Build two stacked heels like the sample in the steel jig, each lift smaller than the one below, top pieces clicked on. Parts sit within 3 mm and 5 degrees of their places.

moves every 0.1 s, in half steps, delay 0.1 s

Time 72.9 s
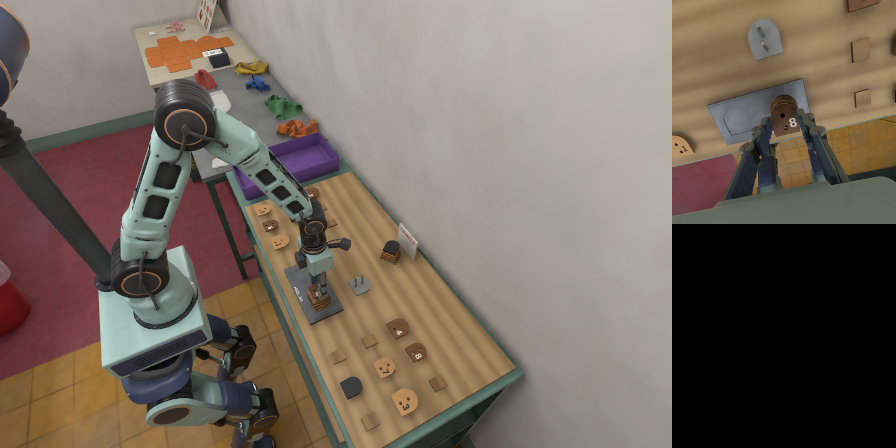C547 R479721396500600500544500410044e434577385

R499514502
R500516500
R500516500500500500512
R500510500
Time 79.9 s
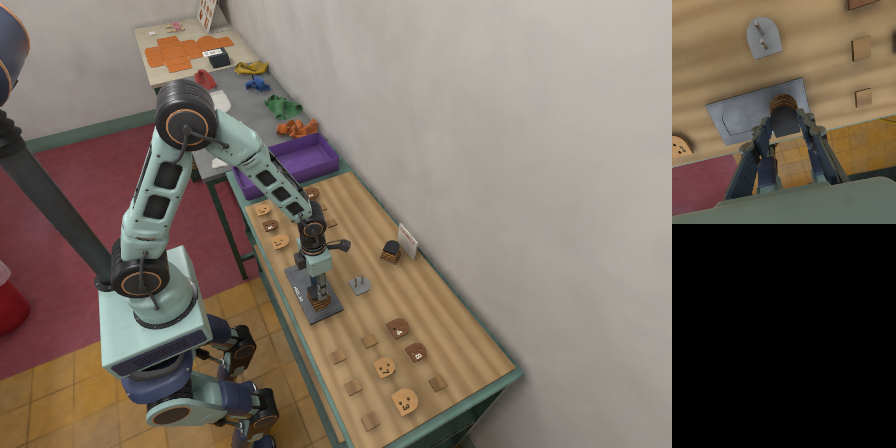C547 R479722397500600500544500410044e435577385

R500514500
R500514500
R500520500
R500526500
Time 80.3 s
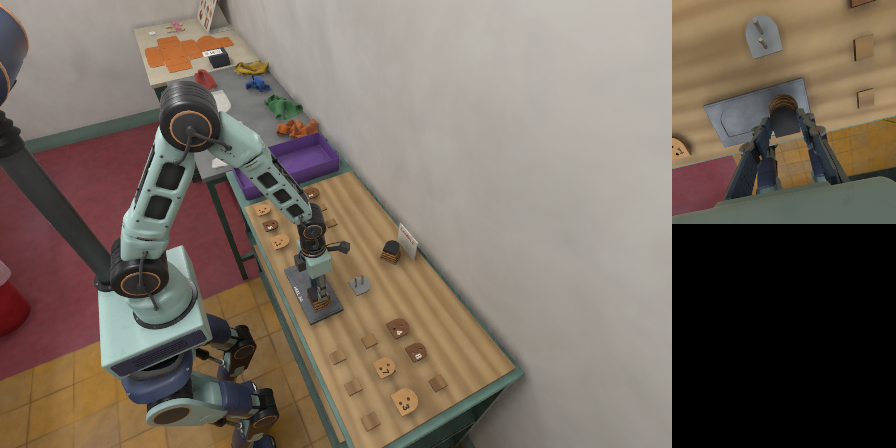C547 R479723396500600500544500410044e436578385

hold
hold
R500514500
R500506500
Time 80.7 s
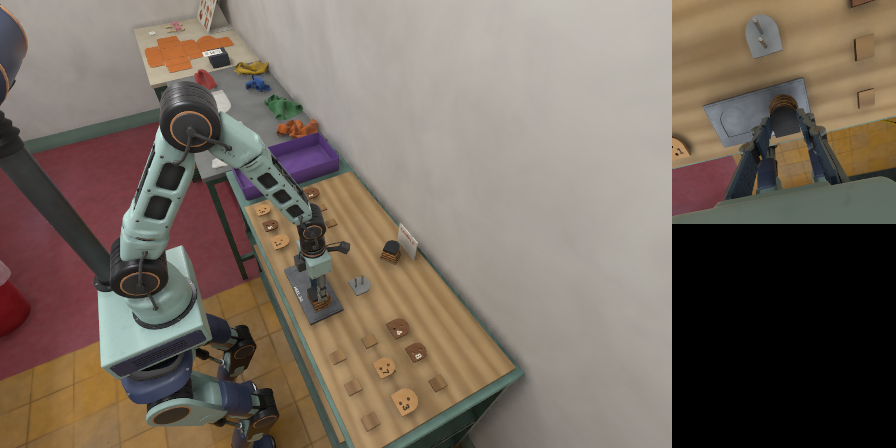C547 R479723396500600500544500410044e436578385

R500500500
R500496500
hold
hold
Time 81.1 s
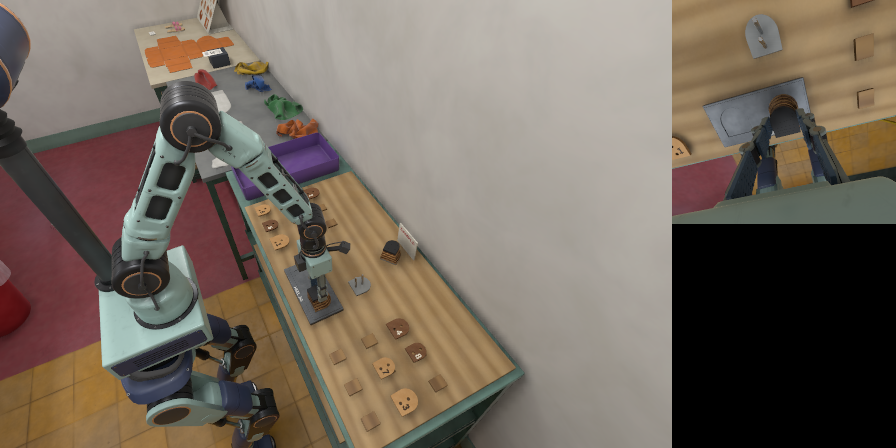C547 R479723396500600500544500410044e435578385

hold
R502502501
R500504500500500500512
hold
R500502500
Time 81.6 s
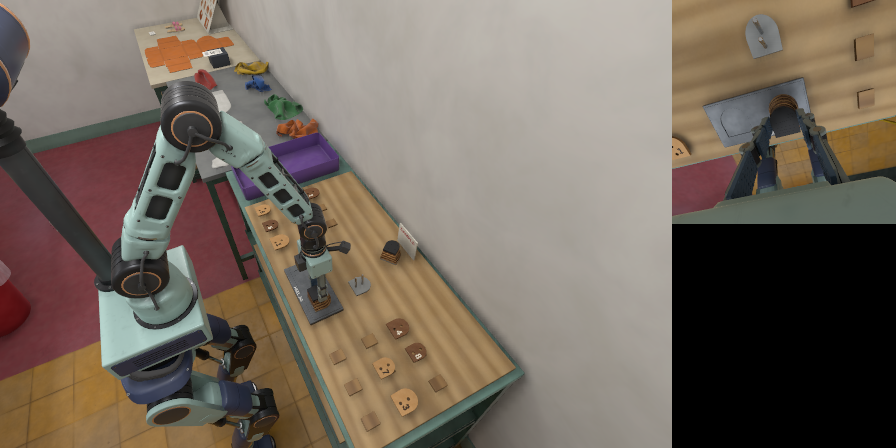C547 R479723397500600500544500410045e436578385

hold
R500498500500500500508
R502488501
R507480504500500500513
